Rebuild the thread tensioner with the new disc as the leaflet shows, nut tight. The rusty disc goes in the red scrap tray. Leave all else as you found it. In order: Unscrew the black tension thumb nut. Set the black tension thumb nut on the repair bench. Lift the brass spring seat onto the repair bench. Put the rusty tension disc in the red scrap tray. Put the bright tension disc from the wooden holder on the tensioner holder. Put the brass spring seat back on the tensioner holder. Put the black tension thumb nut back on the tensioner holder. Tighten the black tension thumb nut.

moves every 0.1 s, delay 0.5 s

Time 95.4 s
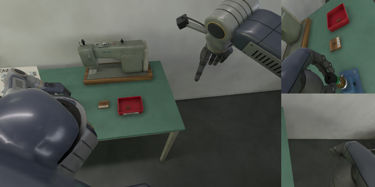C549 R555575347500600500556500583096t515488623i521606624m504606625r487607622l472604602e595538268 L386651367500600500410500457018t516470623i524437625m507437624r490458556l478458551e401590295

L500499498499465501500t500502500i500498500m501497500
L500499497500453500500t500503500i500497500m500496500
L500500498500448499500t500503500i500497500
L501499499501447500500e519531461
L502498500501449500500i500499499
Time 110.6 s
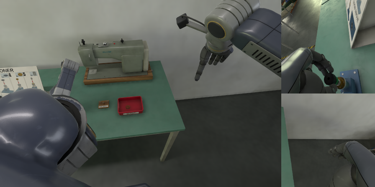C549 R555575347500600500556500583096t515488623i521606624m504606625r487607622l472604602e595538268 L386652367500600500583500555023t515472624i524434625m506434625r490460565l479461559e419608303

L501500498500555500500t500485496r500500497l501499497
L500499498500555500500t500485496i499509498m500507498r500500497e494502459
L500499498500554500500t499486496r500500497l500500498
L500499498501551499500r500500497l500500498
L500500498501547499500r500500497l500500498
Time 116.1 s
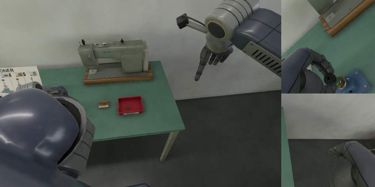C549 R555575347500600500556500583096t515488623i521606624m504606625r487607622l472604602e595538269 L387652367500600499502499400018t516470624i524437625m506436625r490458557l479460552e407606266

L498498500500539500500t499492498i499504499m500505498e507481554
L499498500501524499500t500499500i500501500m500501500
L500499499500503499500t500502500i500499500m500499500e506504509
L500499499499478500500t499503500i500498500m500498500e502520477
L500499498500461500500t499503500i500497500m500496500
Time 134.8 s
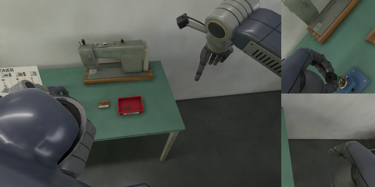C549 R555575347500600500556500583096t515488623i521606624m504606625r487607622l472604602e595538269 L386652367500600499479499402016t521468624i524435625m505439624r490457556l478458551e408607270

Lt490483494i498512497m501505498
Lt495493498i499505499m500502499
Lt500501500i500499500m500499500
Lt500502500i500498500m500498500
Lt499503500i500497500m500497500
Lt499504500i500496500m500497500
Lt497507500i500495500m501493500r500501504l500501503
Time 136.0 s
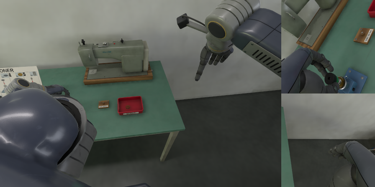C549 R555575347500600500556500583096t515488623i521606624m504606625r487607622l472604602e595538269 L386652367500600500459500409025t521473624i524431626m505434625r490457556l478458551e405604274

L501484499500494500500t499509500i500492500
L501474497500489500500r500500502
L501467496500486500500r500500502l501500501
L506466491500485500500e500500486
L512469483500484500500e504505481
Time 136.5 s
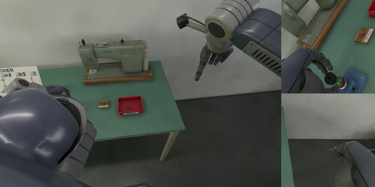C549 R555575347500600500556500583096t515488623i521606624m504606625r487607622l472604602e595538269 L386652367500600500459500409036t516478624i524427625m506427625r490459562l478460557e405604274

L517474477500484500500l500501501e507508477
L519479474500484500500
L517483477500484500500
L514487481500484499500
L509492489500490499500
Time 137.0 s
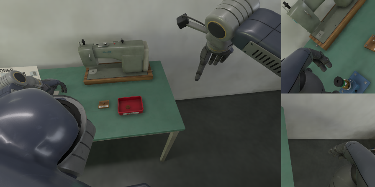C549 R555575347500600500556500583096t515488623i521606624m504606625r487607622l472604602e595538269 L388637364500600500481500402052t515487624i524420626m506420625r490459565l479460559e404603269

hold
L500499499
L499499499500500500500
L500499498
hold
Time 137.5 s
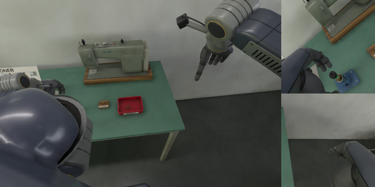C549 R555575347500600500556500583096t515488623i521606624m504606625r487607622l472604602e595538269 L397627353500600501511501401052t515487624i524420626m506420625r490459566l479461560e409607258

hold
hold
hold
hold
hold
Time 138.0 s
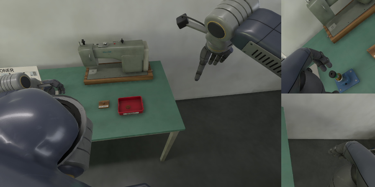C549 R555575347500600500556500583096t515488623i521606624m504606625r487607622l472604602e595538269 L397627353500600500512500401052t515487624i524420626m506420625r490459566l479461560e409608257

hold
hold
hold
hold
hold
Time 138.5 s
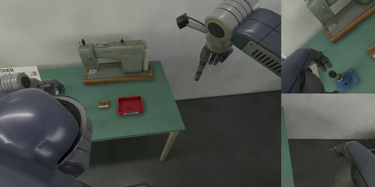C549 R555575347500600500556500583096t515488623i521606624m504606625r487607622l472604602e595538269 L397627353500600500512500401052t515487624i524420626m506420625r490459566l479461560e409608257

hold
hold
hold
hold
hold
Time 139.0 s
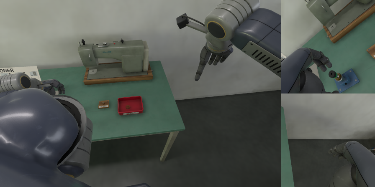C549 R555575347500600500556500583096t515488623i521606624m504606625r487607622l472604602e595538269 L397627353500600500512500401052t515487624i524420626m506420625r490459566l479461560e409608257

done
